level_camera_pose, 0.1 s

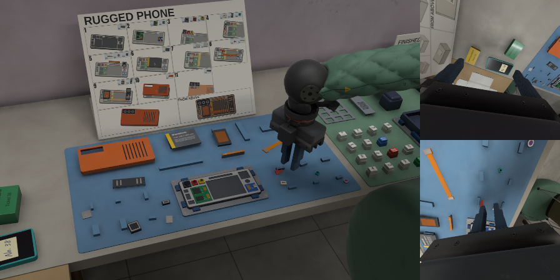R 209 692 773, 0 100 0, 67 0 -74, 17. L -490 508 589, 0 100 0, 88 0 47, 110. Camera 1506, 3 64 77, 100 -4 0
R552673443500600500567500426017 L378627397500600500588500547110

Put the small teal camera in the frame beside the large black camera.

R566676446500600500574500433017
